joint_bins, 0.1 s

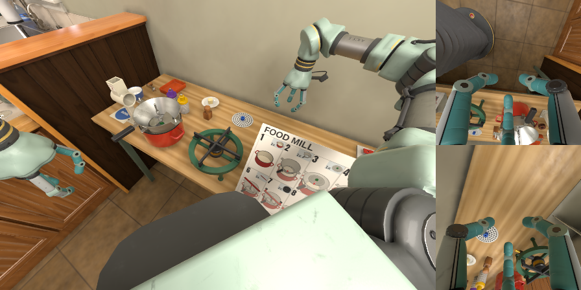R joints 114 70 -117 86 -115 105 37, 462 -514 201, 0 0 -100, -56 83 0, 56, tips 0 -36 147, 31 18 147, -31 18 147. L joints 88 52 -70 124 -131 135 96, 397 242 251, 0 0 -100, 28 96 0, 43, tips 0 30 146, 25 -15 146, -26 -15 147. Torso joints 416. Base. Head -24 52. Camera 93 -32 604, 56 -25 -79, -41 -91 0

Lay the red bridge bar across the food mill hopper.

128 128 128 127 128 128 128 100 128 128 128 128 128 128 128 128 128 128 128 128 127 128 128 128 77 128 128 128 128 128 128 128 128 128 128 109 117 128 128 128
